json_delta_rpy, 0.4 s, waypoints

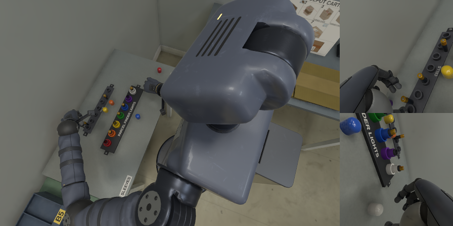R 376 -224 927, 17 -57 -80, 96 28 1, 26, tips 15 18 124, 15 75 125, 7 44 73, -10 42 64, -21 39 58. L 608 117 936, 0 0 -100, -90 43 0, 35, tips 15 -21 124, 24 -72 125, 7 -72 126, -10 -40 66, -21 -39 60. Base. Camera 96 153 1777, 14 -31 -94, -90 -44 0

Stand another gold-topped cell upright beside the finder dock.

{"right": {"position": {"x": 0.2, "y": -4.0, "z": 32.0}, "rotation": {"roll": 27.3, "pitch": 8.1, "yaw": 5.2}, "thumb": {"thumb_x": 0.1, "thumb_y": 0.3, "thumb_z": 0.0}, "index": {"index_x": 0.0, "index_y": -0.8, "index_z": -0.1}, "middle": {"middle_x": 0.1, "middle_y": 0.1, "middle_z": 0.2}, "ring": {"ring_x": 0.0, "ring_y": -1.2, "ring_z": 1.6}, "little": {"little_x": 0.2, "little_y": 0.0, "little_z": 0.8}}, "left": {"position": {"x": -0.2, "y": -0.1, "z": 0.2}, "thumb": {"thumb_x": 0.2, "thumb_y": 0.3, "thumb_z": 0.0}, "index": {"index_x": 0.0, "index_y": -0.1, "index_z": 0.0}, "ring": {"ring_x": 0.0, "ring_y": 0.0, "ring_z": -0.5}, "little": {"little_x": 0.2, "little_y": 0.1, "little_z": 0.0}}}
